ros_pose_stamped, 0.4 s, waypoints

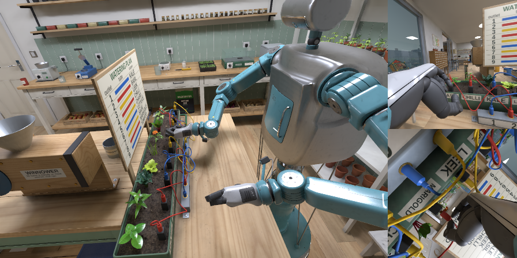R 612 -112 150, 66 -75 -5, 75 66 0, 2, tips 18 34 105, 18 60 106, 6 43 73. L 443 334 170, 63 -43 -65, -76 -50 -41, 12, tips 17 -28 106, 17 -66 108, 6 -44 74. Base. Camera 481 696 652, 1 -84 -54, -100 3 -7
right_pose: {position: {x: 0.6121, y: -0.1120, z: 0.1500}, orientation: {x: 0.299, y: 0.662, z: -0.280, w: 0.628}}
right_gripper: {position: 0.0022}
right_thumb: {thumb_x: 0.0175, thumb_y: 0.0343, thumb_z: 0.1051}
right_index: {index_x: 0.0184, index_y: 0.0597, index_z: 0.1059}
right_middle: {middle_x: 0.0063, middle_y: 0.0434, middle_z: 0.0727}
left_pose: {position: {x: 0.4428, y: 0.3336, z: 0.1696}, orientation: {x: 0.758, y: -0.499, z: 0.420, w: 0.007}}
left_gripper: {position: 0.0120}
left_thumb: {thumb_x: 0.0172, thumb_y: -0.0279, thumb_z: 0.1063}
left_index: {index_x: 0.0174, index_y: -0.0657, index_z: 0.1077}
left_middle: {middle_x: 0.0060, middle_y: -0.0439, middle_z: 0.0739}
base: {forward: 0.0000, left: 0.0000, turn_left: 0.000}

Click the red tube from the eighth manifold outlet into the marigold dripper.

right_pose: {position: {x: 0.6121, y: -0.1127, z: 0.1500}, orientation: {x: 0.299, y: 0.662, z: -0.280, w: 0.628}}
right_gripper: {position: 0.0043}
right_thumb: {thumb_x: 0.0175, thumb_y: 0.0300, thumb_z: 0.1061}
right_index: {index_x: 0.0187, index_y: 0.0542, index_z: 0.1078}
right_middle: {middle_x: 0.0063, middle_y: 0.0434, middle_z: 0.0745}
left_gripper: {position: 0.0124}
left_thumb: {thumb_x: 0.0168, thumb_y: -0.0273, thumb_z: 0.1064}
left_index: {index_x: 0.0171, index_y: -0.0657, index_z: 0.1076}
left_middle: {middle_x: 0.0057, middle_y: -0.0440, middle_z: 0.0732}
